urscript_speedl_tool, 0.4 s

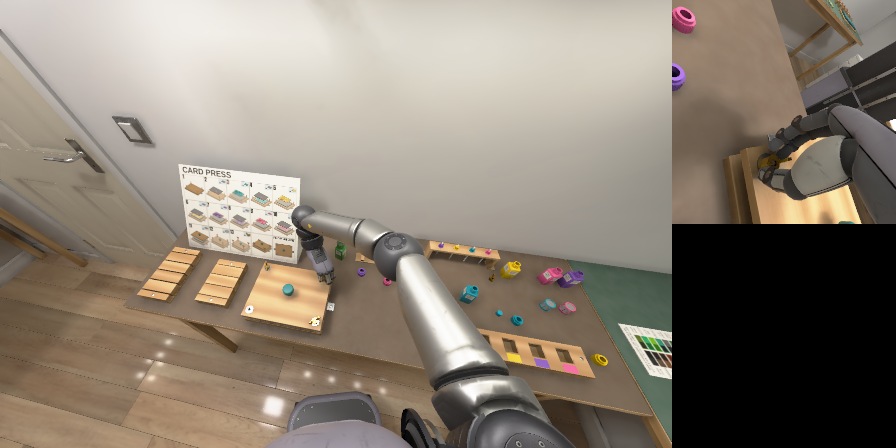R -31 626 338, 0 100 0, 47 0 -88, 16, tips 13 25 104, 20 54 105, 6 54 105, -8 34 56. Base. Head -5 49. Camera 1494, 0 75 66, 100 0 0

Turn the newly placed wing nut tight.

speedl(in_tool([-0.003, 0.005, 0.001, 0.01, 0.00, 2.14]), a=5)
rq_move(211)
set_thumb([0.000, 0.000, 0.000])
set_index([0.000, 0.000, 0.000])
set_middle([0.000, 0.000, 0.000])
set_ring([0.000, 0.000, 0.000])
set_base([0.000, 0.000, 0.000])
set_head([0.00, 0.00])
